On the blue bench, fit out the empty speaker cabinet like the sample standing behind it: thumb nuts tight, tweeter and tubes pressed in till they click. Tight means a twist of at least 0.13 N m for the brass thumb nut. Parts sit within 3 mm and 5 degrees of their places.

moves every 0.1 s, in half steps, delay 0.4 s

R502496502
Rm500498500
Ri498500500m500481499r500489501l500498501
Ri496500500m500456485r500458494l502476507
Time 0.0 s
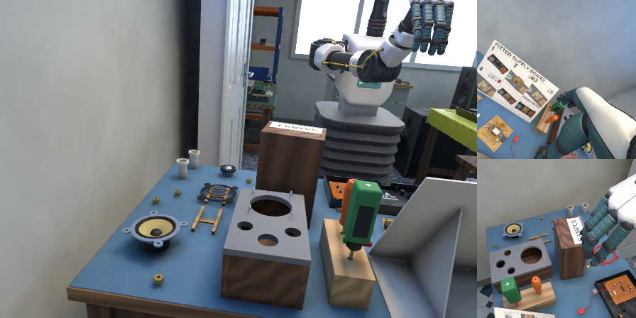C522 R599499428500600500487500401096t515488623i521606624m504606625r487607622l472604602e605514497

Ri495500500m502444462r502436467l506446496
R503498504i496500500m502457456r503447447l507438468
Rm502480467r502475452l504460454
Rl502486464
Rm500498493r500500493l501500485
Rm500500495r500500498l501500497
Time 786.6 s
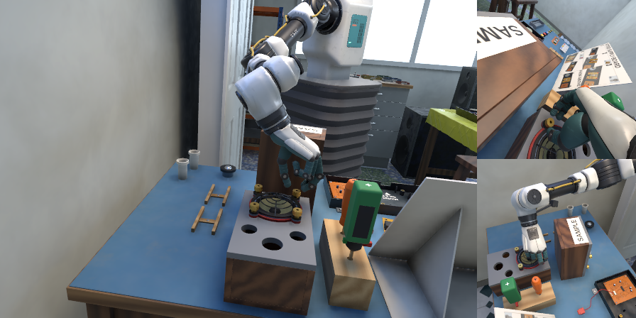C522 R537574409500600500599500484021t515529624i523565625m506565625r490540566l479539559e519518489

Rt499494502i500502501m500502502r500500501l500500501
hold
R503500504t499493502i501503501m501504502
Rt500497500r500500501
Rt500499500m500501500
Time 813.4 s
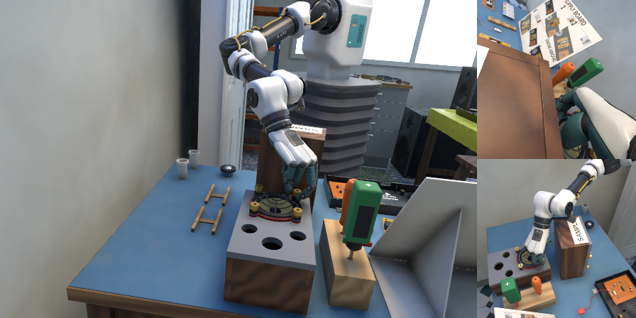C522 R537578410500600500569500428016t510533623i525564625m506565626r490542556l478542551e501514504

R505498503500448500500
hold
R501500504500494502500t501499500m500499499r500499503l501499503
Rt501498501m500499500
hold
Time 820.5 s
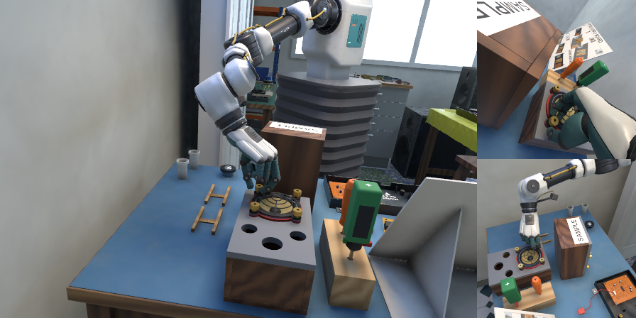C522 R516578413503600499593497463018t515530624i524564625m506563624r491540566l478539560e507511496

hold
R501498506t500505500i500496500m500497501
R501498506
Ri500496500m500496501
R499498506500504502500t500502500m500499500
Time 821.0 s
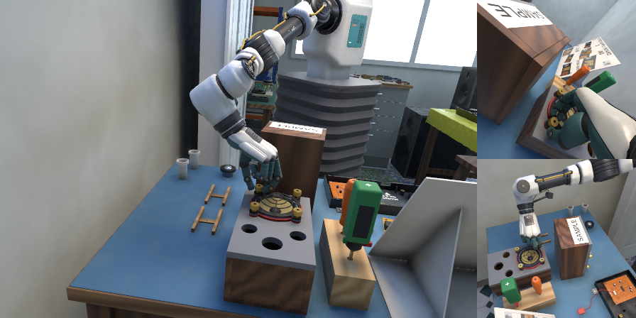C522 R516578413505600499597494477018t515530624i524564625m506562624r491540566l478539560e515513489

Rt501509497i499497499m500496498l501500499
R499498506500506500500t500503500i500497500m500498500l501500500
R501498504500518500500t501508498i499497499m500496499l500500499
R501496506500532500500t501514495i498494498m500493497r500500497l500500498
R502496508500542502500t502518493i498491497m500491496
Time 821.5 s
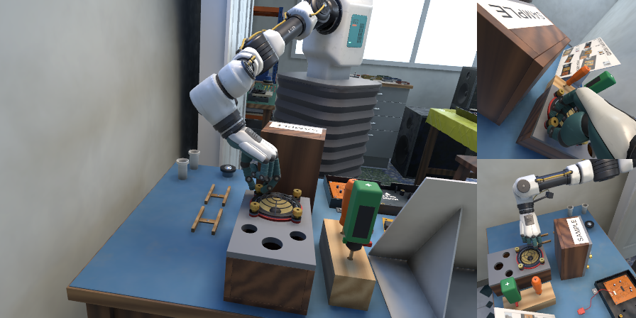C522 R516578413505600499597494477012t515533625i524560625m506560626r491540566l478539560e514513489

R503494507500544500500t502517493m499491496l501500497
R503494506500544500500t503516494r500500497
R505494505500538498500t504514495i498493498m499491496l501501498
Rt505513495i498494498r500500497l500500498
Rt504511496i498495498m501493497r499500497l500500498
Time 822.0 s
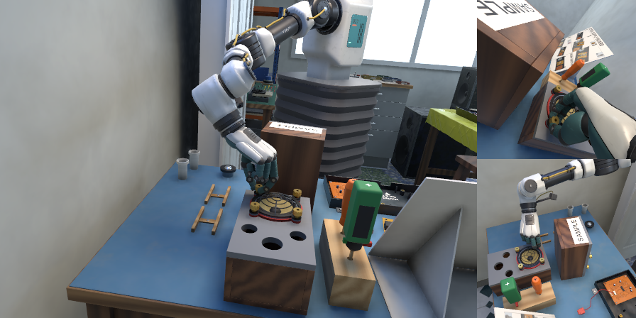C522 R516579413505600498592495460003t515539623i523558625m506557625r491540564l479539558e505511497

R503496504500502500500t504509497i499497498m501493497l500500498
Rt504508498i499498499r500501497l500501498
Rr500501498l500501498
R503496506498502500500t504512496i499496499m499492497
R501496504498516500500r500501499l500501499
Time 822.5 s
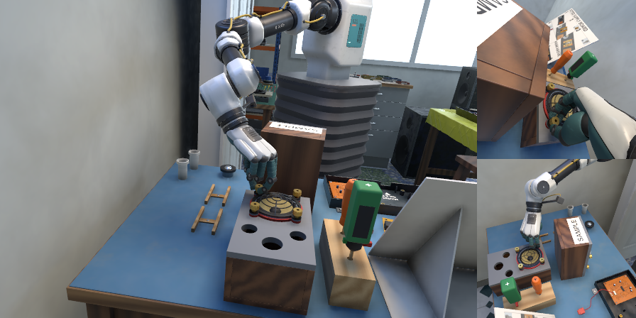C522 R516578414505600497580495440004t512538623i524556625m506559625r491540560l479539554e497502502

R501494504500534502500t504511496r500501499
R503494506500544500500t504509497m500494497r500502499l500501499
R505496505500530500500t504507498i499497499m500494498
hold
R503496504m500494497
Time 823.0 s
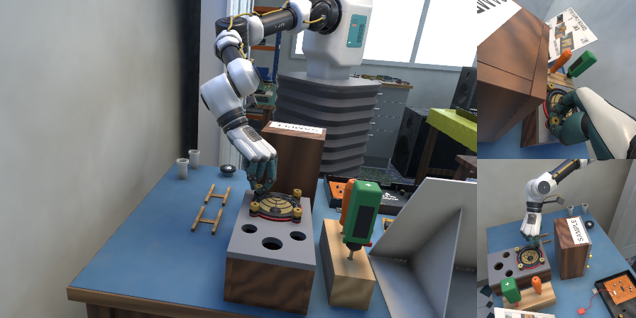C522 R516579413504600496578494437003t512539623i524556624m506558625r490541557l479540552e496500502

Rt505508498m500495498
Rt505507498i499497499m500496498
Rt502503499i499498499m500498499
Rt500500499i500499500m500500501
R503496506500498500500t500498500i500502500m500502500
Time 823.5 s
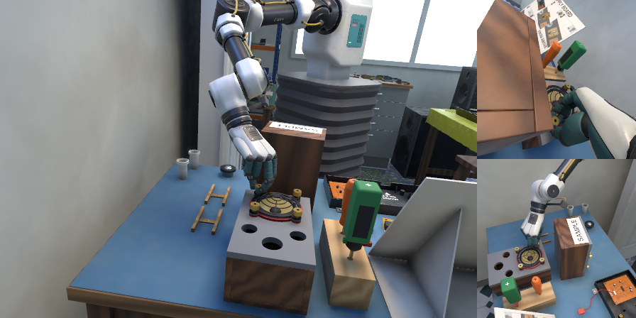C522 R516578413504600496564495423007t511537624i524558625m506558626r490543556l479541551e495489501

Rt501496500i500504500m500504500
Rt503495500i499505499m500506499r500498502l500499502
R503496506500498500500t504495501i499503500r500498506l501498505
R501494504500484502500t503497501m501502500r500498508l501498507
R498494502500466502500t502499501r500499506
R498496502500452500500r500500504l500500504
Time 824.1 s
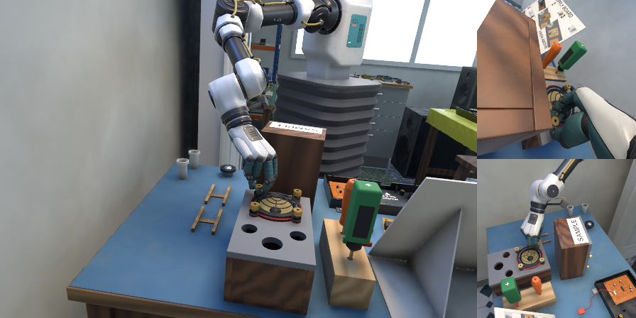C522 R516579413504600496564495424014t511533624i524562625m506561626r490543556l478541551e495489501

R502498502500448500500
R505498503500450500500t501500500r499500502
R505498503500454500500
R503496504500458500500
R503498504500460502500
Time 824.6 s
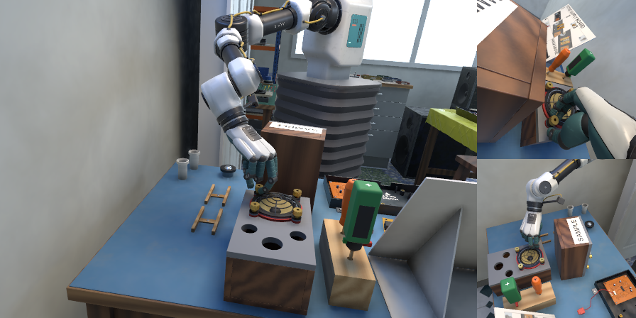C522 R516578413504600497580495440020t514529625i524565625m506564625r491540565l478539559e496500502

R503498506502468502500
R505498507502482500500
Rm500502501
hold
hold
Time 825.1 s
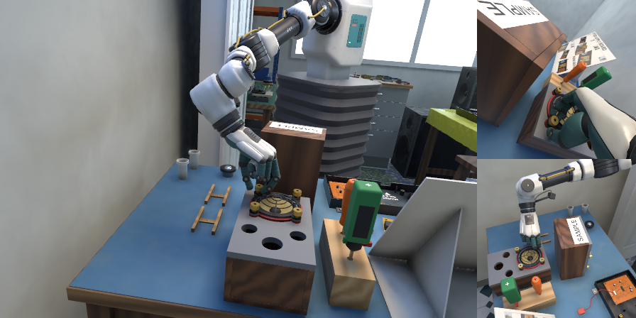C522 R516578413505600498596494472019t515529625i524564625m506563625r490540566l478539559e510512493

R499496504t500506500i500495500m500497501
R498496502
R498498502500504502500t500506500i500495500m500496501
Rt500504498i500498499m500498499
R499498504500504502500t501513496i499494498m499494498r500500498l501500498
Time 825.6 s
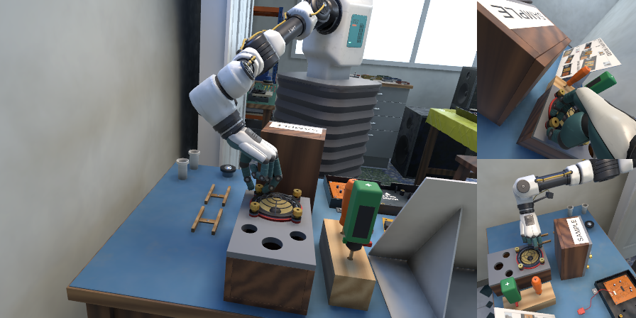C522 R516578413506600499597494478019t515530625i524564625m506563625r490540566l478539559e515513489

R497498505500506502500t500506498i500497499m500497499r500500499l501500500
R497496505498520502500t501512496i499494498m500494498r500501498l501500498
R499494504498532502500t502517494i498491497m500492497r500500497l500500497
R502494508498540500500t502518493i498489496m499492496l500500497
R503494506500542500500r500500497
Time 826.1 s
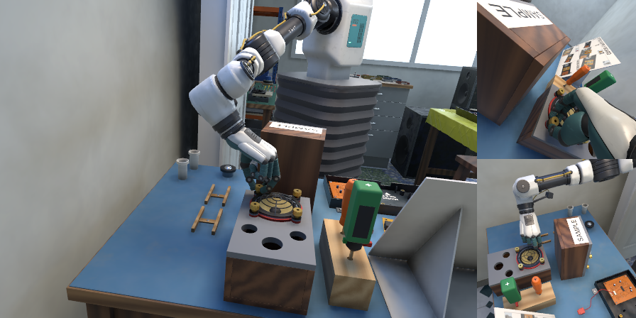C522 R516579413506600499597494476005t515538623i523558625m506558624r490540565l479539559e515513489

R503494506500542500500t503515494i498491497r500500497l501501498
R505494503500540500500t503510496i498493497m500495497l501501498
R505494503500528498500t504507497i498495498m501497498r500501497l501501498
Rt503505499i498497499m501498499r500501497l500500498
R503494504498504500500t504507498i498496499m501496499l500500498
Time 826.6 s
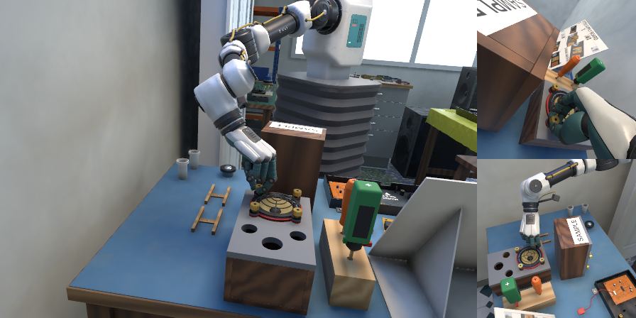C522 R516579413504600498587495451002t513541623i525557625m505557624r490540562l479539556e502509499

Rt505512496i497493498m500493497r500501498
R503496504t505515494m500492496l500501499
Rt505513495m500492496r500501499l500501499
Rt505512496r500501499
R502494502500510500500t506513496
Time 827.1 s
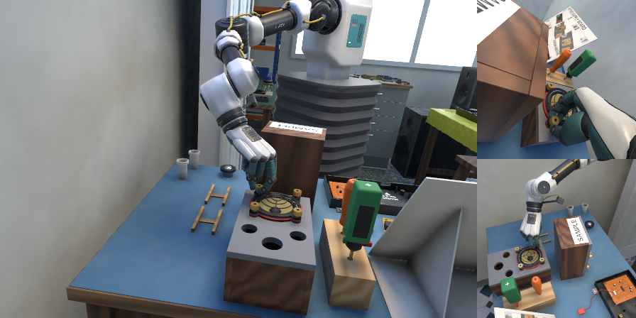C522 R516578414504600497578495438007t512538624i525559625m506560626r490541558l479540552e497501502

R500494502500526500500t506515495i497491497m501491497r500501499
R500494502500542500500
R503496504500536500500
R505496505500520500500t506513496i498490497m500493497
Rt506509497i498493497m499496498
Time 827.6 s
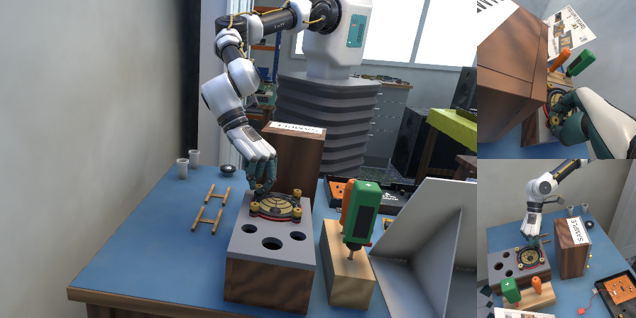C522 R516578414504600497576495435007t511538623i525559626m505560625r490542556l478541551e496500502

Rt507507498i499494498m499497498
Rt507506498i498495498
Rt507508498i498494498
Rt507511497i498493498m500496499
Rt503505499i499497499m500498499
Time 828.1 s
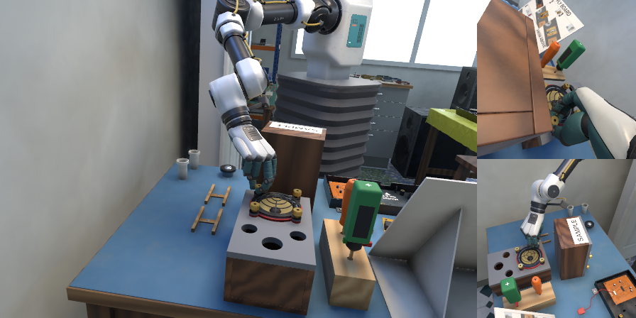C522 R516578413504600496562495422007t510537623i524560626m506559625r490543556l478541551e495488500

Rt500499500i501500500m500501500
Rt500497500i500503500m500503500
R501496506500498500500t501495500i500505500m500504500
Ri500504500
R501494504500498500500m500501500
R500494502500486500500t500499500
R500494502500466502500
R500496502500452500500t501499500i500501500r500499503l501499503
R501496504500448500500t502499501m500501500r500498505l501499504
R503498504500452500500i499500500l500499504
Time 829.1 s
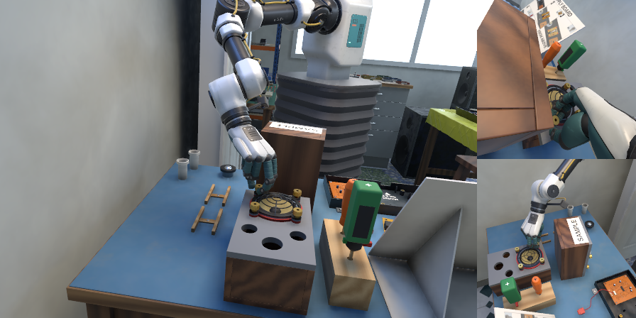C522 R516579414504600496563495423017t511532623i525564625m506563625r490543556l478541551e495489501

R503496504500456500500r500500502
R505496503500460500500t501499500i499499500r500500502l500499502
R503496504500462502500t502499500m501501501r500499504l501499503
R503496504500464502500l501499503
R505496505500476500500r500500503
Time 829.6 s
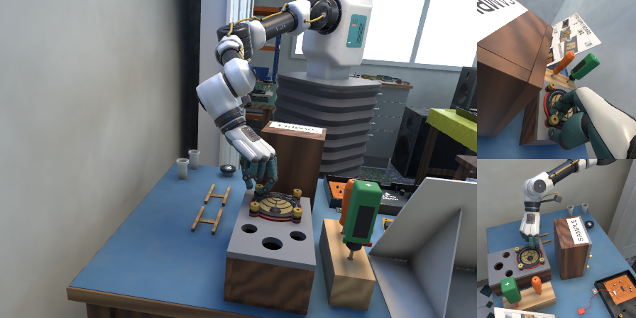C522 R515578413505600497586495449019t512531624i525565626m506563625r490541560l478540555e500506500

R505498505502488500500t501500500l500500501
Rr500500501l500500501
hold
R501498506
Rt500505500i500494500m500496501
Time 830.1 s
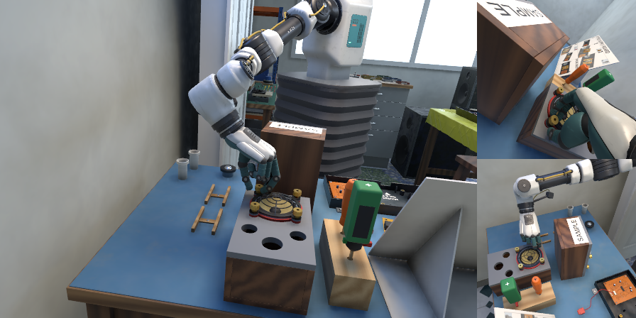C522 R516578413506600498597494476019t514530624i524565626m506562625r491540565l479539558e515512489

R503498507500504502500
Rt500505500i500494499m500495500
Rt500503499m500498499
Rt501512497i499494498m499494498r499500499l501500499
R501498506500504500500t500504498i499498499m500498499r499500500l501500500
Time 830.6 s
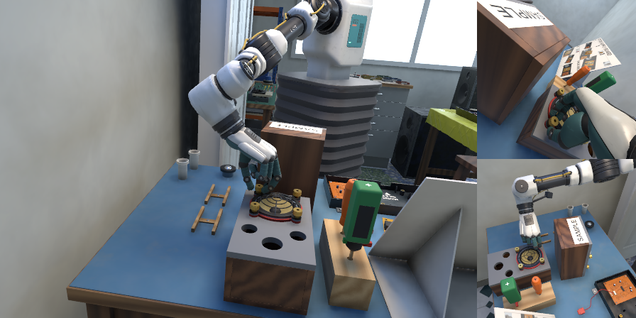C522 R516578413506600499597494478015t515532624i524562626m507562625r491540566l478539559e517512487

R501496504498512500500t501511497i499494498m500495498r500501498l501500498
R501494506498526500500t502516494i498491497m500493497r500500497l500500497
R501494506498536502500t502518493m499492496l501500497
R503494507500540500500i498490496m499492496r500500497l501500497
R503494506500528500500t502515494i498491496r500500497
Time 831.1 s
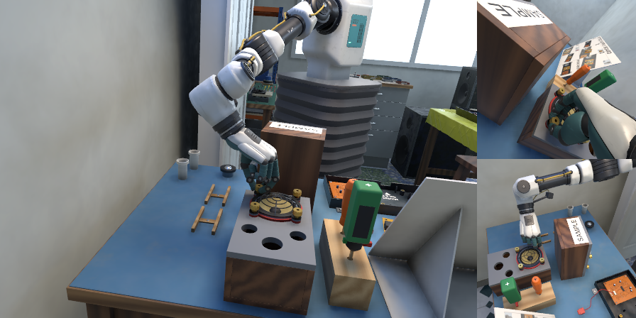C522 R516579413506600499597494476004t515538623i523557625m506557624r490540565l479539559e515513489

Rt504513495i498492497m500492496l500500498
Rt505511496i498494498m500492497r500500497l500500498
Rt505511496i499495498m500493497l500500498
Rt505511496r500501497l500501498
Rt504509497
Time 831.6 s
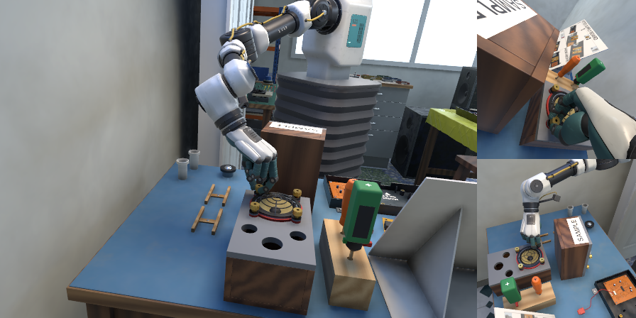C522 R516579414504600498588495453003t512539623i524556624m505559625r490540561l480539555e502508499

Rm500493497
R503494506t504512496i498494498m500492497r500501499l500501499
Rt504513496i498493498
Rm500491496r499501499l500501499
Rm500491496r499501499l500501499
Rt505513496i498493498m500492496r499502499
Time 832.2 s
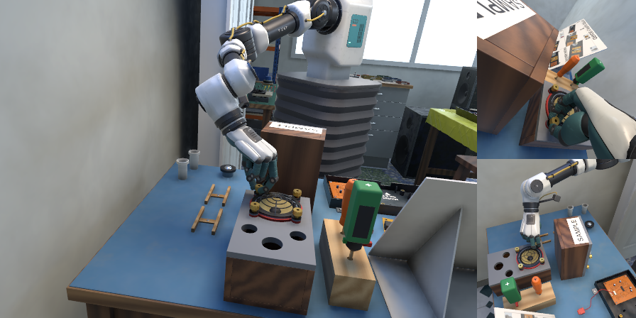C522 R516578413504600498588495453005t514537623i524556625m506559625r490541557l479540552e501508500

Rt505511497i498494498
R501496506500510500500t505509497i498495498m500493497r500501500
R501494506500526500500t505508498
R501494506500540500500t505508498i499496499m500494498
R501494506500546500500t503507498i499496499m500494497
R501494504498548500500t502509497m500492496
R501496504498544500500t500508498m500492497
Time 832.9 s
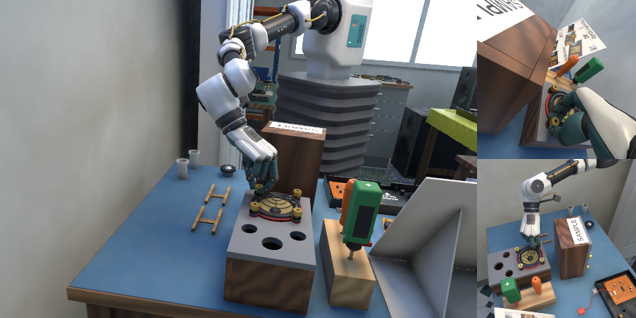C522 R516578414504600498586495450008t514536624i524557625m506560626r490543556l478542551e501507500

R501496504498530500500t500507498i499497499
hold
R498496502500504500500t501505498i500497499
Rt501504499i500499500l500500501
Rt500504499m499493497r500499501
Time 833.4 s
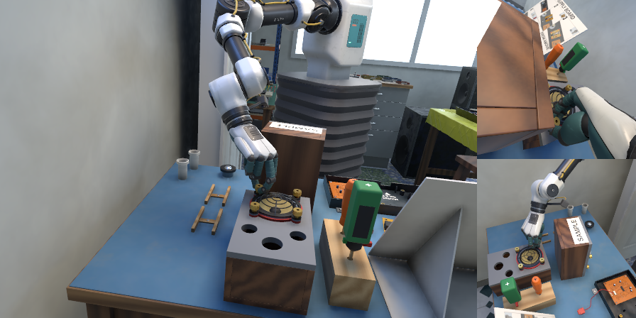C522 R517578414503600496564495423007t515537624i524556625m506562626r490543556l478542550e495489501

Rt499502500r500499502l500499502
Rt500501500m500497499r500500501l500500501
Rt500501500m501500500r500501499l500500499
R499494504500498500500t500499500i500502500m501502500
Rt500496500i500504500m500504500
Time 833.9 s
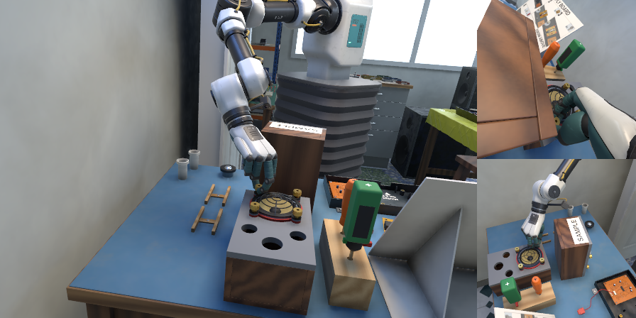C522 R517578414504600496561495421006t517537624i524555625m506560626r490543557l478541551e495485499

Rt499494500i500508500m500505500r500499502l500499502
R501494504498498502500i500508500m500502500r500497506l501498505
R498496502498488502500t499497500m500500499r500497506l501498506
R498496502500470500500t499498500i500502500r500498506l501499505
R500496502500458500500r500499504l501500504
R503496504500452500500r500500502l501500502
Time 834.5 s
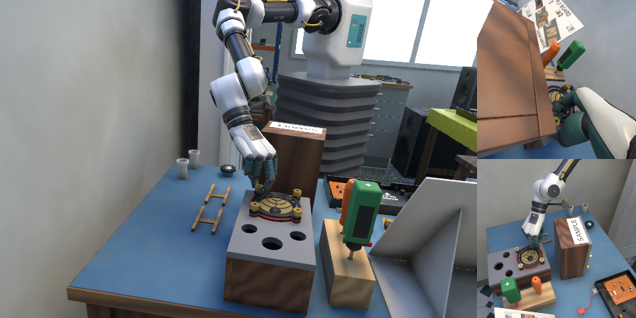C522 R516578414504600496562495422015t516533624i524561625m506565626r490543557l478541552e495485500

R503494504500452500500r500500502l500500502
R505496503500452500500l500500501
R503496504500452502500
R505496503500456500500
R505496505502472500500
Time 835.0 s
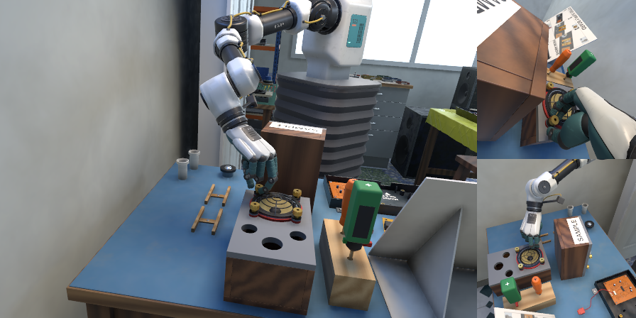C522 R516578414504600497581495442019t515530624i524564625m506564625r490540565l479539558e496500502

R505496505502488500500
hold
hold
hold
hold
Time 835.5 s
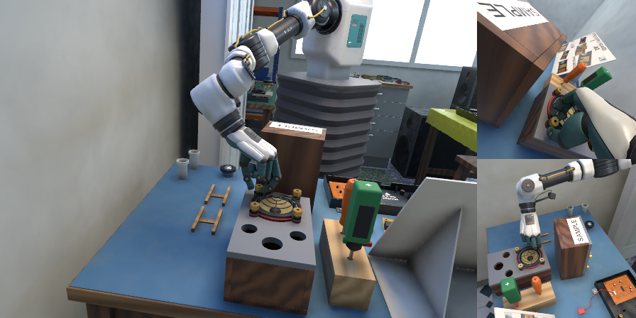C522 R516578413506600498595494470018t515530624i524564625m506563625r490540566l478539559e509512494

R503496504t500505500i500495500m500496500
R504496501
R504496501500502500500t500505500i500495500m500496500
Rt500501500i500498500
Rt501512496i499494498m500495498r500500499l501500499
R503496506498506500500t502523491i498489496m500490495r500500497l501500497
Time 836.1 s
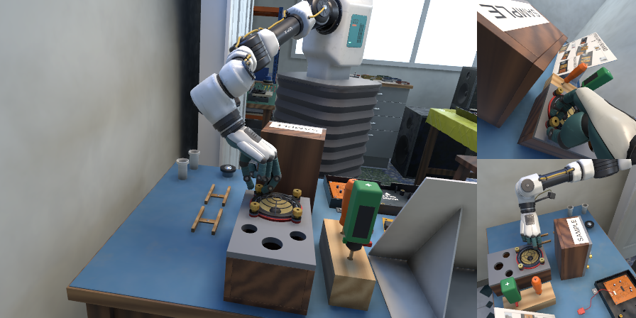C522 R516578414505600499595495470018t515531624i524563625m506564625r490540566l478539559e510512493

R501496504498520502500t503529487i497486494m499487494
R501494506498536502500t503527488r500500497
R503494506500546500500i497487495r500500497l500500498
R503494504500550500500t505525489l501500498
R503494504500548498500t507524490i498489496m500488494r500500497l501501498
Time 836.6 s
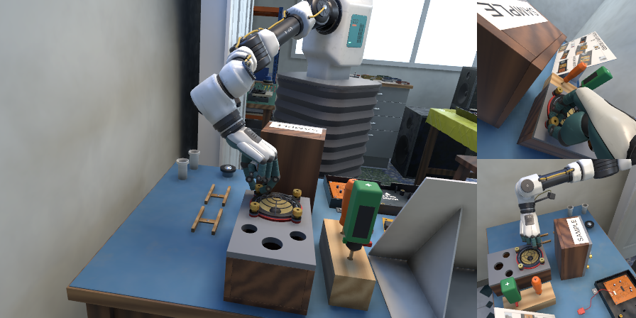C522 R516578413505600499595494469007t515536624i524558625m506559624r490540565l479539558e510512494

R503496504498532500500t508522491i498491496r500500497l500501498
R502496502t509519492i498492497m500490495l500500498
Rt510517494i498494498r500501497l500500498
R502494502500500500500l500501498
hold
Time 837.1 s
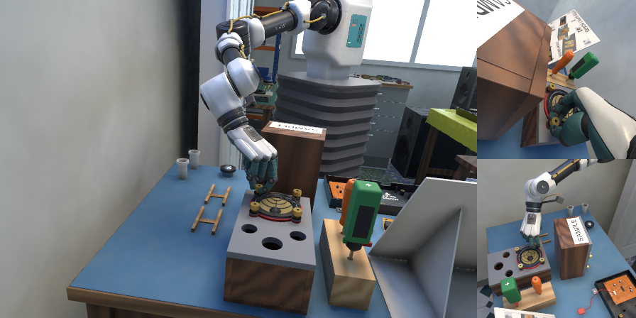C522 R516578414504600497579495439007t511537623i524557625m505560625r490540561l479540555e497501502

Rt510517494
Rt505508498i499497499m500495498
Rt499500500i500501500m500501500l500499501
Rt500498500i500503500m500502500
Rt500496500i500505500m500504500
